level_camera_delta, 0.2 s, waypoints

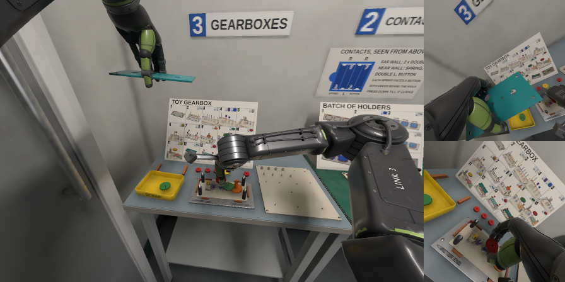R 32 388 406, 2 100 4, -3 -3 100, 27, tips 15 26 124, 24 68 125, 7 68 125, -10 42 56, -22 42 51. L -138 51 400, 0 100 -1, 0 -1 -100, 76, tips 15 -2 125, 21 -94 126, 4 -93 125, -12 -92 121, -28 -96 106. Base. Camera 446, 0 50 87, 100 0 0

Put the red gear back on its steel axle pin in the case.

R500500500500500500485t502519495i498490497m500491497r500500500l500500500 L500500500500500500484t500486501i500510502m500500500r500502500l500499500 B500500500
